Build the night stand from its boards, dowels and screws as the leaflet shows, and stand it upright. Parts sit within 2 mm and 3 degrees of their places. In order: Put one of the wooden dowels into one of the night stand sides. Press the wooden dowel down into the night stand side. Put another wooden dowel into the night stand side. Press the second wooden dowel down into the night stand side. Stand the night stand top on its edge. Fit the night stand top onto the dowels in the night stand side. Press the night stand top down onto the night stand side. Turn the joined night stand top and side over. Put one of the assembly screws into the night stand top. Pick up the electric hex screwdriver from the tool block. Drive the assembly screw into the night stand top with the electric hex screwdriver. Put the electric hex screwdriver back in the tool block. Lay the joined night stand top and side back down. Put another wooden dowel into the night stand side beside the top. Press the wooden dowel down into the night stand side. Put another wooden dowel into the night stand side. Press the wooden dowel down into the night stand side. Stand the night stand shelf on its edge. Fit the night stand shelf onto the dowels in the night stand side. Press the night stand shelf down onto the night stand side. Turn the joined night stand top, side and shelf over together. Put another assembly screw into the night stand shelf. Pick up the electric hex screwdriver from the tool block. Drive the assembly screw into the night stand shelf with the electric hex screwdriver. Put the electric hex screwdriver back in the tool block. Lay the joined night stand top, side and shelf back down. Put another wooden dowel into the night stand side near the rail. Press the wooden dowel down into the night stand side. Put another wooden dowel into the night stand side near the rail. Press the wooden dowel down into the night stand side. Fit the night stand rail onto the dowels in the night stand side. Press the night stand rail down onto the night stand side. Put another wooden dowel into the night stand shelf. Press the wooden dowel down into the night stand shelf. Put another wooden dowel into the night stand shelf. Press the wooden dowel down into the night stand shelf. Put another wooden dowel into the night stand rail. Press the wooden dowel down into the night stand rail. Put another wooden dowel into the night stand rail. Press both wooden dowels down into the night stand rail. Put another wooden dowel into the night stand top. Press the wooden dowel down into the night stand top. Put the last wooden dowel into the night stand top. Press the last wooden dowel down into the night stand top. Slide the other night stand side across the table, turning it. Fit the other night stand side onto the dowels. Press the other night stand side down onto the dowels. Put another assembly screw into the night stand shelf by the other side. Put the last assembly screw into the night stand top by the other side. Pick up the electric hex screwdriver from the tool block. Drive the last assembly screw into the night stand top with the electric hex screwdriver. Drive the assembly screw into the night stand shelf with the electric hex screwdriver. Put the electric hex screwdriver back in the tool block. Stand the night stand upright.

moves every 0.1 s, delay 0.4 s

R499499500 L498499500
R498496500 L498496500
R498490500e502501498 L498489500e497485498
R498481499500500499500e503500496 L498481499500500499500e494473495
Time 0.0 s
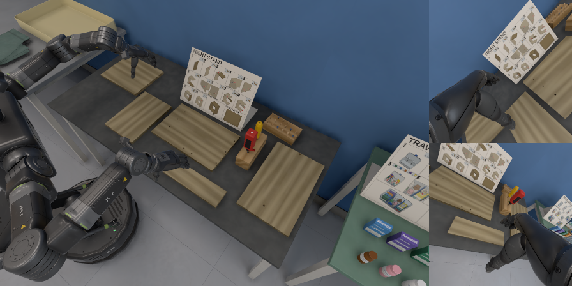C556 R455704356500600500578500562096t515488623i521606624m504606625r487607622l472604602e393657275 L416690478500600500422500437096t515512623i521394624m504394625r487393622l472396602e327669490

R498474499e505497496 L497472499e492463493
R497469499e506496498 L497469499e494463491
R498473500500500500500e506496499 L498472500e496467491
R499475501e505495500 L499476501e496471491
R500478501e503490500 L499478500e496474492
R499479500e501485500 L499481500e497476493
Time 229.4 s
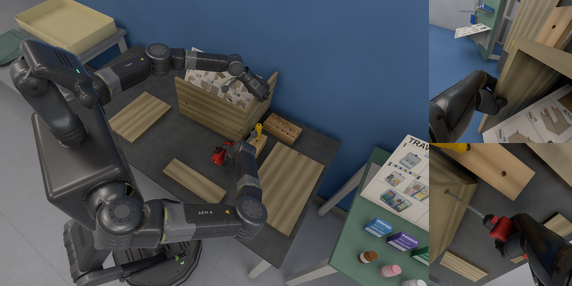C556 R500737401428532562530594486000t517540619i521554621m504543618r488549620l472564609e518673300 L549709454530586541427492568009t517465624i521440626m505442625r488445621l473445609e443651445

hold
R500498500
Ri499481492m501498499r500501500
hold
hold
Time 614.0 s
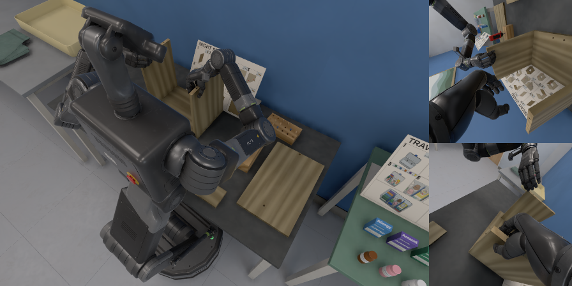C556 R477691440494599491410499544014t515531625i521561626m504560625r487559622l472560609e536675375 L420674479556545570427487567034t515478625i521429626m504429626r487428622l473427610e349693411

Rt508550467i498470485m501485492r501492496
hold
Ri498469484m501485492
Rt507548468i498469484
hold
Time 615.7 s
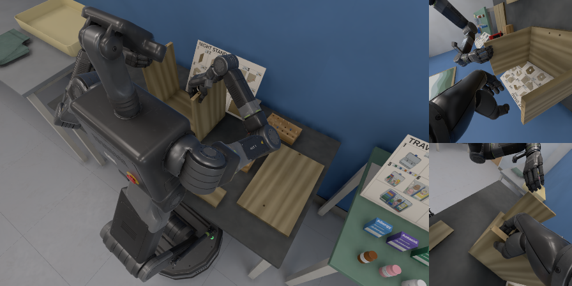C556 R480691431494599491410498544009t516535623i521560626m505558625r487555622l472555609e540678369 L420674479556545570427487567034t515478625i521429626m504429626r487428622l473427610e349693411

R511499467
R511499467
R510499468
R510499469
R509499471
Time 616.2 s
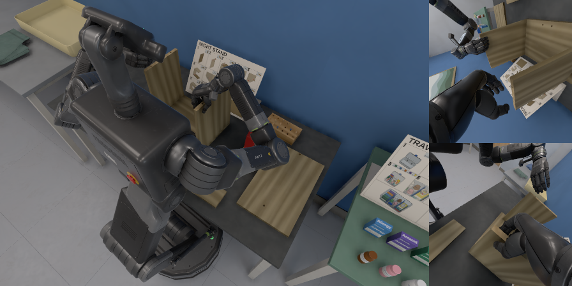C556 R484691417494599491411498545009t517535623i521561626m505558625r487555621l472555609e546682358 L420674479556545570427487567034t515478625i521429626m504429626r487428622l473427610e349693411

R508499475
R506499479
R505499485
R504499489t504547469
hold
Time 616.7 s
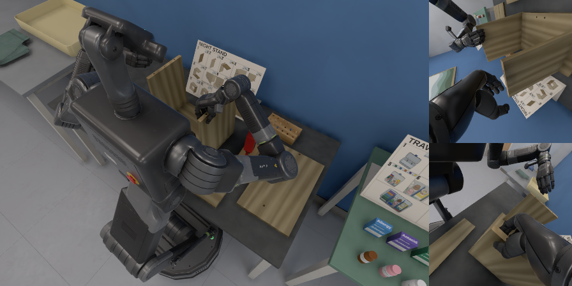C556 R488691403494599491411498545009t517535624i521561626m506558625r488554621l472555609e551683346 L420674479556545570427487567034t515478625i521429626m504429626r487428622l473427610e349693411

hold
hold
R502499497500496500500
R503499496500492500500
R505499495500489500500
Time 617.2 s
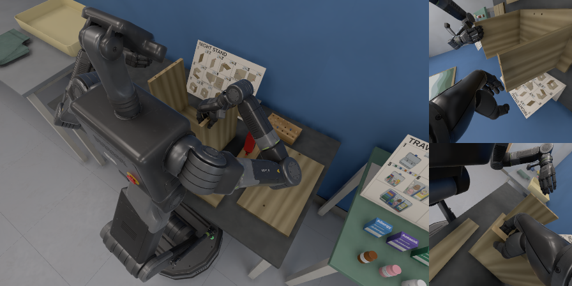C556 R490691398494599491411498545009t517535623i521561626m506558625r488554621l472555609e553684340 L420674479556545570427487567034t515478625i521429626m504429626r487428622l473427610e349693411

R506499495500488499500
R507499494500490499500t502547470i498467483r501495498
R508499493500493499500
R509499492500495500500i498465482
R509499492500495500500
R508499494500495499500
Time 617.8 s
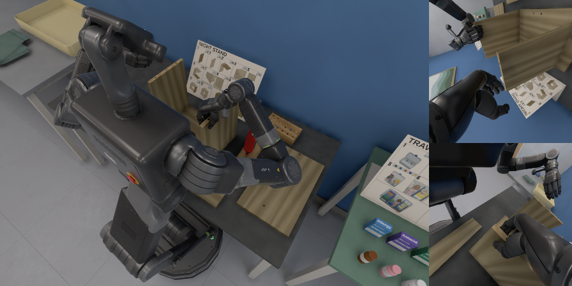C556 R491691398494599491406498534009t518536623i521562626m506557625r488552620l472555609e553683341 L420674479556545570427487567034t515478625i521429626m504429626r487428622l473427610e349693411

R506499495t499546470r500497499
hold
hold
hold
Rt499536482i499472488m499488494
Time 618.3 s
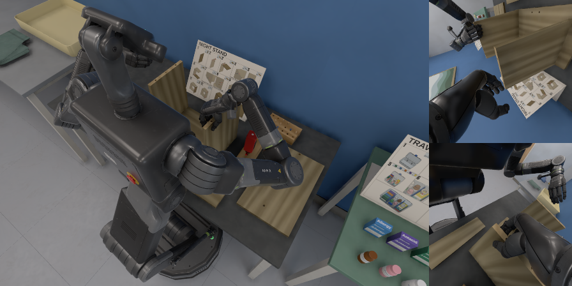C556 R493691395495599490404498526009t519536623i521562626m506557625r488551620l472555609e554682340 L420674479556545570427487567034t515478625i521429626m504429626r487428622l473427610e349693411

Rt498514495i500490497m499496498r500499500
Rt500499500i500501500m501501500r500501500l500501500
Ri501501500m501502500r500501500l500502500
Rt500498500i500501500m501502500r500502500l500503500
R502499499500499500500t500498500i500501500m500501500r500502500l500503500
Rt499494500i500503499m500505500r500506500l500507500
Rt498489500i501508498m500512499r500511500l500513500
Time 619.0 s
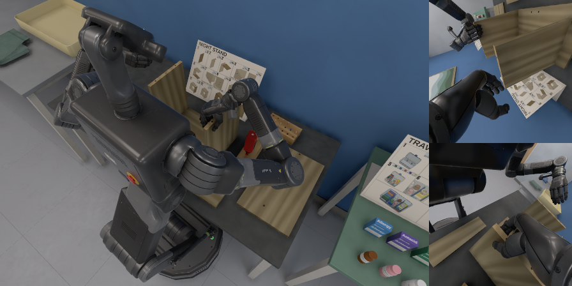C556 R494691395496599490403498525012t519535624i520565627m505559625r488552621l472556609e555682340 L420674479556545570427487567034t515478625i521429626m504429626r487428622l473427610e349693411

Rt497488500i501511498m499515499r500516501l500512500
Ri500507499m499508500r500515501l500511500
Rt498496500i500500501
Ri500497501l501504500
Ri500497500m499499500
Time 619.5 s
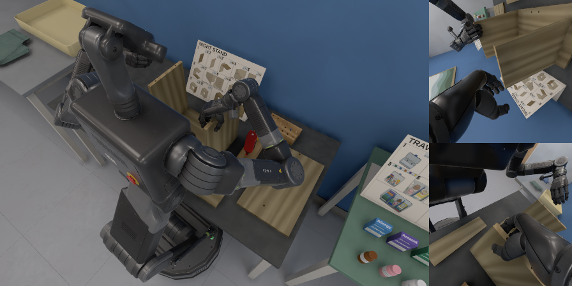C556 R494691395496599490403498524029t518526624i521572625m506569625r488561621l472567609e555682340 L420674479556545570427486567034t515478625i521429626m504429626r487428622l473427610e349693411

hold
hold
hold
hold
R501500500
hold
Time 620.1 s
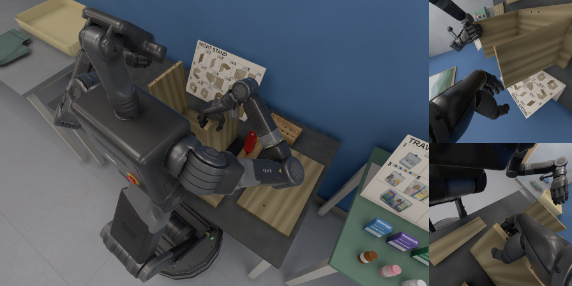C556 R494691395496599490403498524038t516520624i521573625m504574625r488574622l473576609e555682340 L420674479556545570427487567034t515478625i521429626m504429626r487428622l473427610e349693411

hold
R501491500t499498500i500502500m500502500r500502500l500502500
R501482500
R501470500
R502465501500501500500
R508468507498505502500
R515477514496510505500
R521487521494515507500
R524494525494518507500
